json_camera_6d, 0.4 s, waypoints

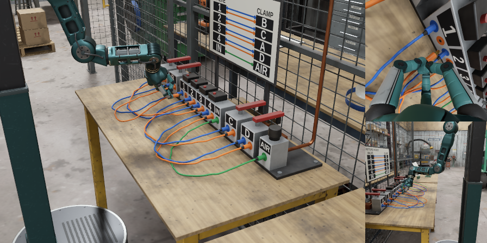R -52 -119 1862, 51 65 57, 75 0 -66, 4, tips 0 -9 152, -10 -6 134, -10 6 152. Base. Camera 1605, -2 -90 -44
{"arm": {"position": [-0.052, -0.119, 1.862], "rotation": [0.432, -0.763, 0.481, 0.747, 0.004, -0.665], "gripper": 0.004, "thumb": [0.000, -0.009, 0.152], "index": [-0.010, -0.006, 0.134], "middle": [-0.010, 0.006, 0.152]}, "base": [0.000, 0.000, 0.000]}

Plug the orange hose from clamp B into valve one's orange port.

{"arm": {"position": [-0.043, -0.113, 1.884], "rotation": [0.383, -0.774, 0.504, 0.784, -0.017, -0.621], "gripper": 0.000, "thumb": [0.000, 0.006, 0.143], "index": [-0.009, -0.005, 0.133], "middle": [0.007, -0.004, 0.140]}, "base": [0.000, 0.000, 0.000]}
